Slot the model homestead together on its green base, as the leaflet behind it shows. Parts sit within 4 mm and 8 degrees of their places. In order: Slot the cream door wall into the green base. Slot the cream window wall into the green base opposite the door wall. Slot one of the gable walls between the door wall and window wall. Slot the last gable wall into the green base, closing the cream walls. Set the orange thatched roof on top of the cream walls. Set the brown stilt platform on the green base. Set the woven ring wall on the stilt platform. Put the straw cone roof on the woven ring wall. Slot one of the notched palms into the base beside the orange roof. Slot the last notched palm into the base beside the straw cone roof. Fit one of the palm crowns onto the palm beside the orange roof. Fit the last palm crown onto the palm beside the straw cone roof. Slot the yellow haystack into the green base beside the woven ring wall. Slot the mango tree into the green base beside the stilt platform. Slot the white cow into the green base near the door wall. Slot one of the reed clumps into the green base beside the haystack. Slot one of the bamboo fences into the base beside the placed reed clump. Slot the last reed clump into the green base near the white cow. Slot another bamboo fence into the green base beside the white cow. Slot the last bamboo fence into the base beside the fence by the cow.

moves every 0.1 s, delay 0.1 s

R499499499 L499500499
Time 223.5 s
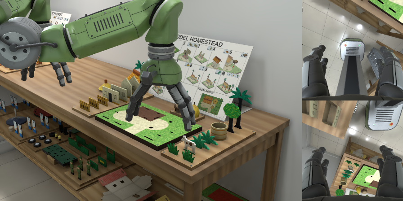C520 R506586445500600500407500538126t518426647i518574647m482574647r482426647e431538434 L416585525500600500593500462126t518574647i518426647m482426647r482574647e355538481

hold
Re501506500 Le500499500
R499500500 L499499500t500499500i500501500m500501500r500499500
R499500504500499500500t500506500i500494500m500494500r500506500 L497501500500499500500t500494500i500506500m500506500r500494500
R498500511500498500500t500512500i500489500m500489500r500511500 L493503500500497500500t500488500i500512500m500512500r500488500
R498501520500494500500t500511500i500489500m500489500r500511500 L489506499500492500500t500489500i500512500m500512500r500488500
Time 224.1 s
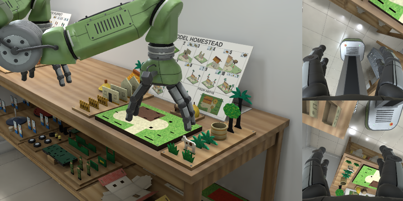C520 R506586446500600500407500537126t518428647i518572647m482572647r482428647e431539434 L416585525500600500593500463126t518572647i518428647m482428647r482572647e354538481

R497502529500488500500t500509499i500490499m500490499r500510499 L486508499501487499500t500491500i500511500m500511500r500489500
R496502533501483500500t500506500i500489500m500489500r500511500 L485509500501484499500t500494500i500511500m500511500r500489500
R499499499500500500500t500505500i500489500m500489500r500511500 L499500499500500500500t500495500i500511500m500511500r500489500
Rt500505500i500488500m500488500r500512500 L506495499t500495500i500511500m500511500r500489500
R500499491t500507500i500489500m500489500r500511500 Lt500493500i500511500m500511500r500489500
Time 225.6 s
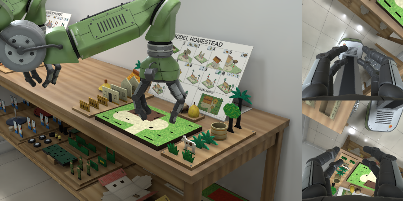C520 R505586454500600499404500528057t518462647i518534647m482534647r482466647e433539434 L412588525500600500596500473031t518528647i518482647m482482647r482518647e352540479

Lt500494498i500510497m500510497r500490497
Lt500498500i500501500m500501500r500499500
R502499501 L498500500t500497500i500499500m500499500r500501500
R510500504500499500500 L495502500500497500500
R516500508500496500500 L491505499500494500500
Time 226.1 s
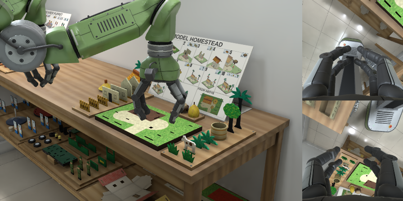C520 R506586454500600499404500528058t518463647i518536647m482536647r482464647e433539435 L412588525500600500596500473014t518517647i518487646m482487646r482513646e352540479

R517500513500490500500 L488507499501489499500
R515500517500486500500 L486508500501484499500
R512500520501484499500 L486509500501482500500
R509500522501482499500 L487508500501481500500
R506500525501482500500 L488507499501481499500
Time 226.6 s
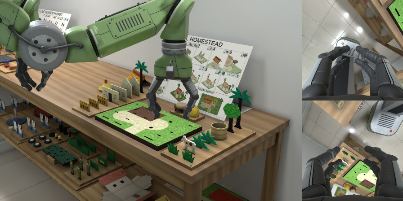C520 R514587462499600499400500510058t518463647i518536647m482536647r482464647e443540438 L406592525501600502600499495013t518514647i518486647m482486647r482514647e347543476

R504500527500482500500 L489506499500481499500
R501499529500482499500 L490506499500481499500
R498499531501482499500 L491505500501481499500
R495500532501482500500 L491505499501481500500
R492499532501482500500 L491505499501481500500
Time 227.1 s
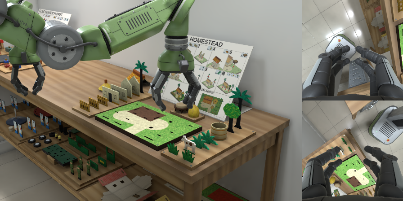C520 R516587477500600499403500476058t518463647i518536647m482536647r482464647e449540443 L401595526502600503595497531013t518514647i518486647m482486647r482514647e343547473

R489499532501482500500 L491505499501482499500
R487499532501482500500 L491505499500482499500
R485499531501482500500 L491505499500481499500
R484499530501482500500 L490505500501481499500
R483499528501482500500 L489506500501481499500
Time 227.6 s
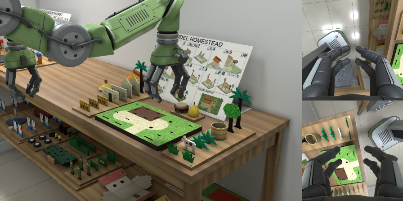C520 R511587495500600499417500444058t518463647i518536647m482536647r482464647e451541448 L397598525502600505578496562013t518514647i518486647m482486647r482514647e340549470

R482499525500482500500 L489507499500481498500
R481499523500482500500 L489507499500482498500
R482499521501482500500 L488508499501482499500
R483500518501482500500 L486508500501482499500
R484500515501483500500 L486508499500485499500
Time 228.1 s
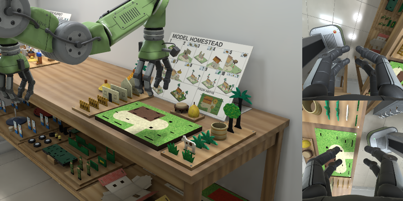C520 R502587507500600499438500422058t518463647i518536647m482536647r482464647e450541453 L392601526503600506555494583013t518514647i518486647m482486647r482514647e337551467

R486499512501485500500 L488507499500491499500
R489499509500487500500 L491506499500495500500
R492500505500493500500
R495500503
hold
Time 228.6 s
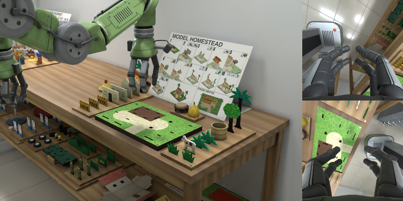C520 R495587515500600500462500408058t518463647i518536647m482536647r482464647e449542455 L386605526503600507537493592013t518514647i518486647m482486647r482514647e335552463

hold
R499499499500499500500
hold
R499499499500500500500 L498499499
hold
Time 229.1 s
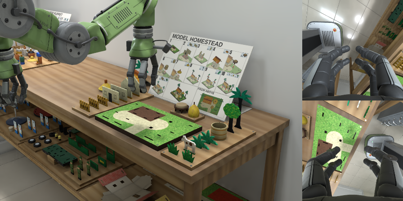C520 R494587515500600500463500407058t518463647i518536647m482536647r482464647e449542455 L386605526502600507538493592013t518514647i518486647m482486647r482514647e335552463

R500500499
hold
hold
hold
B503501498
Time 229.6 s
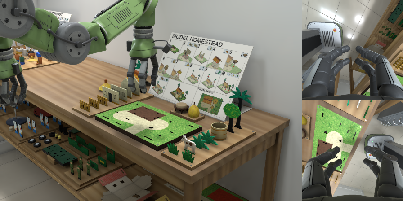C520 R495587515500600500462500407058t518463647i518536647m482536647r482464647e449542455 L386605526502600507538493592013t518514647i518486647m482486647r482514647e335552463

B509502494
B517503488
B525505483
B532506478
B539507473
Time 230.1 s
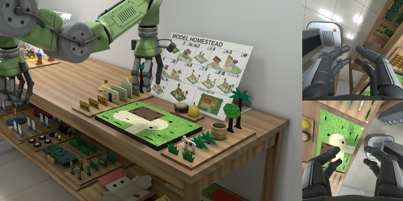C520 R499587518500600500459501409058t518463647i518536647m482536647r482464647e451542460 L391605533503600507541492591013t518514647i518486647m482486647r482514647e337552471

B545508469
B550509465
B553509463
B556510461
B558510460
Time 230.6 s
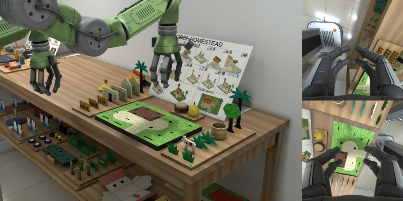C520 R515587529500600500448500415058t518463647i518536647m482536647r482464647e459542475 L410605557504600506552493585013t518514647i518486647m482486647r482514647e347552500

B558510459
B558510460
B556510461
B553509463
B549508466
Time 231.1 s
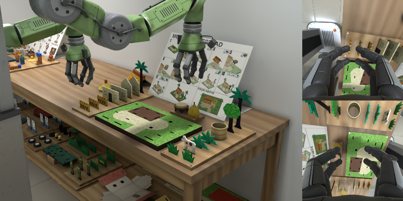C520 R536587538500600500435500424058t518463647i518536647m482536647r482464647e472542494 L436605582504600505565493576013t518514647i518486647m482486647r482514647e365552535

B544508470
B538507473
B531506478
B524505483
L498499498 B517503489
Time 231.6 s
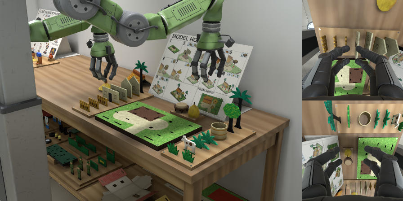C520 R550588543500600500428500431058t518463647i518536647m482536647r482464647e483542505 L455605596505600505572493569013t518514647i518486647m482486647r482514647e382552558

B509502494
hold
hold
hold
hold
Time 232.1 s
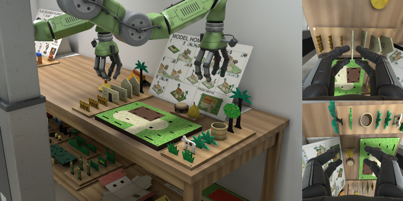C520 R552587543500600500427500432058t518463647i518536647m482536647r482464647e486542508 L458605598505600505573493568013t518514647i518486647m482486647r482514647e385552563

hold
hold
hold
hold
hold
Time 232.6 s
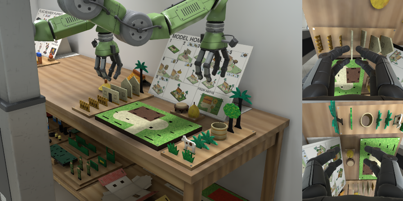C520 R553588543500600500427500432058t518463647i518536647m482536647r482464647e486542508 L458605598505600505573493568013t518514647i518486647m482486647r482514647e385552563

L499501499
L500509500
L500518501
L500527501
L500531501
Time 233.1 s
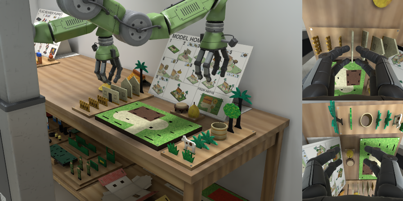C520 R552587543500600500427500432058t518463647i518536647m482536647r482464647e486542508 L458609598505600505573493568013t518514647i518486647m482486647r482514647e385553563

L499526500500499499500
L499516500
L499507499
L499502499
hold
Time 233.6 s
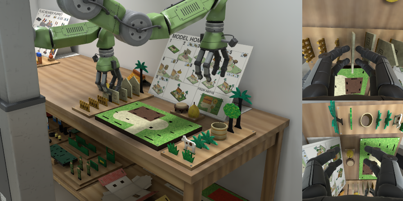C520 R552587543500600500427500432058t518463647i518536647m482536647r482464647e486542508 L459621598505600505572493569013t518514647i518486647m482486647r482514647e385556563

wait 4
R498499499
hold
hold
R499499500
Lt500497500i500503500m500503500r500497500
L500499500500501501500t500495500i500505500m500505500r500495500
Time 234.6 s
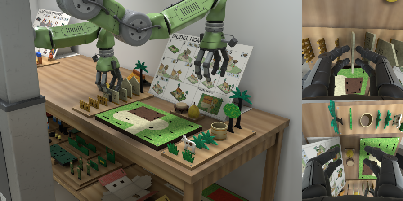C520 R552587543500600500427500432058t518463647i518536647m482536647r482464647e486542508 L459621598505600505572493569013t518514647i518486647m482486647r482514647e385556563

L500499500499501501500t500495500i500505500m500505500r500495500
Lt500495500i500505500m500505500r500495500
Lt500495500i500505500m500505500r500495500
Lt500500499i500501500m500501500r500497500
L498499499t500490495i500515493m500515493r500486493
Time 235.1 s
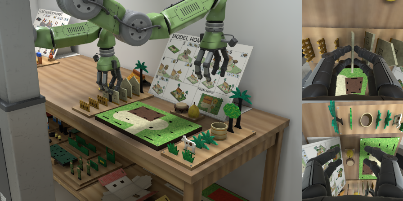C520 R552587543500600500427500432058t518463647i518536647m482536647r482464647e486542508 L459621599505600504573494568002t518509647i518490647m482490647r482509647e386556563

L499494499t500481489i500528483m500528483r500473483
L500488499t500474484i500537474m500537474r500464474
L505487492t500475485i500536475m500536475r500465476
L512489484i500535476m500535476r500466477
L520489474
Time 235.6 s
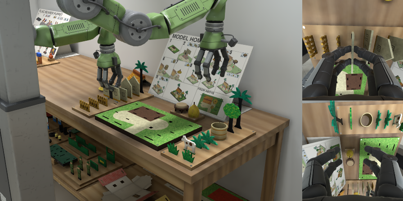C520 R552587543500600500427500432058t518463647i518536647m482536647r482464647e486542508 L460616596505600504573494568000t518507646i518492646m482492646r482507646e386555563

L526489466499500501500
L530493462
L532497461499500501500
L531499461498500501500
L530500460
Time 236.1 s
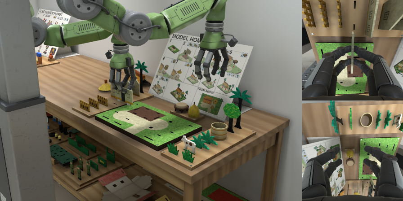C520 R552587543500600500427500432058t518463647i518536647m482536647r482464647e486542508 L476613578502600504573496568000t518507646i518492646m482492646r482507646e396556568

L529500461498500500500
L527500463
L521501471499500500500
L513503480
L506503490
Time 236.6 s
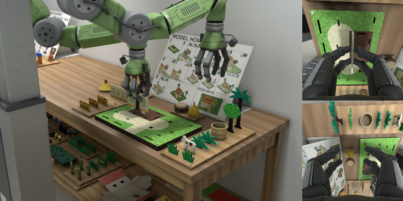C520 R552587543500600500427500432058t518463647i518536647m482536647r482464647e486542508 L489614559501600502573498568000t518507646i518492646m482492646r482507646e411555566

L501503498
L499502501
hold
hold
hold
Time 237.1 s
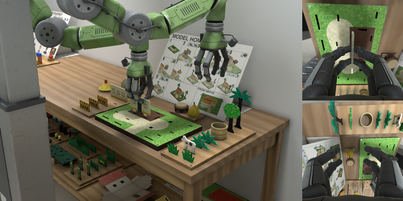C520 R552587543500600500427500432058t518463647i518536647m482536647r482464647e486542508 L491615558502600502573498568000t518507646i518492646m482492646r482507646e413555566

L499501500499500500500
L499503500499500501500
L498504500
L498503500
L498503500
L499503500
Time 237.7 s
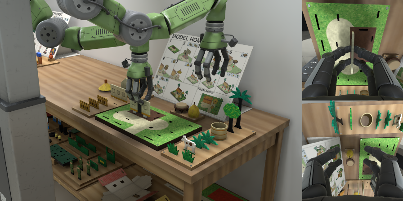C520 R552587543500600500427500432058t518463647i518536647m482536647r482464647e486542508 L491616558501600501573499568000t518507646i518492646m482492646r482507646e413555566

L499504500
L499504500
L499504500
L499504500
hold
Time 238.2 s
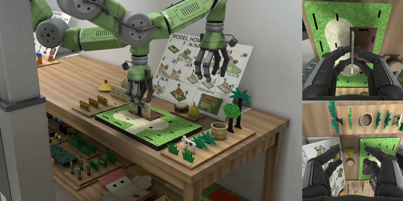C520 R552587543500600500427500432058t518463647i518536647m482536647r482464647e486542508 L491619558501600501573499568000t518507646i518492646m482492646r482507646e413556566

hold
L498501500t500482490i500528483m500528483r500474484
Lt500494497i500510496m500510496r500490496
Lt500501500i500499500m500499500r500501500
Lt500501500i500499500m500499500
L499501500t500501500i500499500m500499500r500501500
Lt500502500i500498500m500498500r500502500
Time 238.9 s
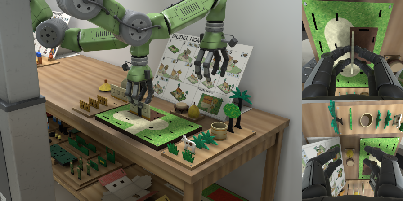C520 R552587543500600500427500432058t518463647i518536647m482536647r482464647e486542508 L491619558501600501573499568003t518509646i518490647m482490646r482509646e413556566

Lt500504500i500497500m500497500r500503500
Lr500503499
Li500497500m500497500r500503500
Lt500501500
L499498500r500502501
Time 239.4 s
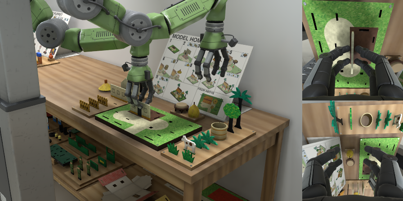C520 R552587543500600500427500432058t518463647i518536647m482536647r482464647e486542508 L491620558501600501573499568010t518513646i518487647m482487647r482513646e413556566

L499492500t500501501
L498486501
L492485508
L486486518501500499500
L479487529502500498500
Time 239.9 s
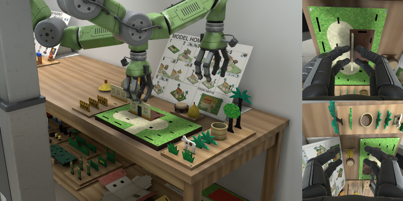C520 R552587543500600500427500432058t518463647i518536647m482536647r482464647e486542508 L489614560501600501573499568012t518514647i518486647m482486647r482514647e412555566

L473487538504500496500
L471490543505500495500
L472495545505500495500
L475503546506500495500
L479511546506500495500
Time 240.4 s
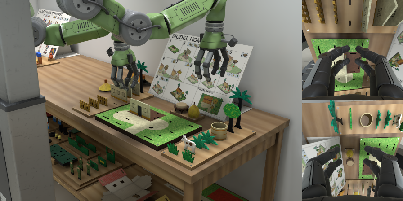C520 R552587543500600500427500432058t518463647i518536647m482536647r482464647e486542508 L476610582509599508573488568012t518514647i518486647m482486647r482514647e395556568

L481515546505499495500
L482515544504499496500
L485513535503500498500
L489511524502500499500
L495511512
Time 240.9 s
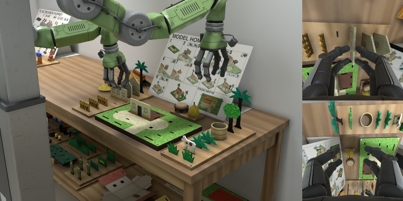C520 R552587543500600500427500432058t518463647i518536647m482536647r482464647e486542508 L467617604516598513571479567012t518514647i518486647m482486647r482514647e387557564

L498512503
L499508500501500500500
hold
hold
hold
Lt500494500i500505500m500505500r500495500
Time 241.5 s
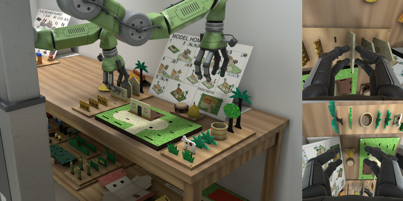C520 R552587543500600500427500432058t518463647i518536647m482536647r482464647e486542508 L466620606516598515571478567012t518514647i518486647m482486647r482514647e386557563

L500500499501500500500
Lt500494500i500505500m500505500r500495500
Lt500494500i500505500m500505500r500495500
L499499500t500499500i500501500m500501500r500494500
L499498500t500493496i500509496m500509496r500492496
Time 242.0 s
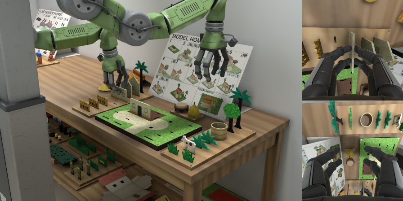C520 R552587543500600500427500432058t518463647i518536647m482536647r482464647e486542508 L466620606516598515571478567002t518508648i518490647m482490647r482509647e386557563

L499494500t500483490i500523487m500523487r500478487
L500488498t500475484i500535477m500535477r500468477
L504487491t500474484i500536475m500536475r500466476
L509488482499500500500t500475485i500536476m500536476r500467477
L518489473498500502500t500476485r500468478
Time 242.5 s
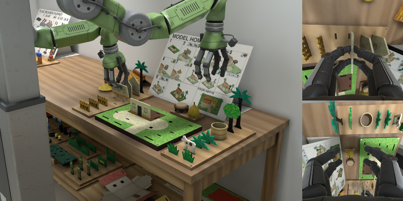C520 R552587543500600500427500432058t518463647i518536647m482536647r482464647e486542508 L468616603516598515571478567000t518506646i518491646m482492646r482506645e386557564

L528489468497500503500
L535493467496500503500
L537497467496500504500
L538498467495500504500
L536499466495500504500
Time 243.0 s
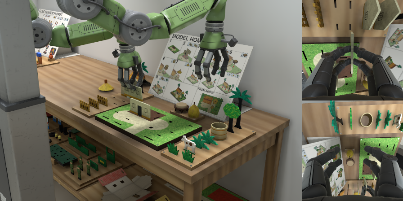C520 R552587543500600500427500432058t518463647i518536647m482536647r482464647e486542508 L484613586510599510572486568000t518506646i518491646m482492646r482506645e400557568

L535500466496500503500
L532500467497500503500
L524501475
L516502483
L507503492
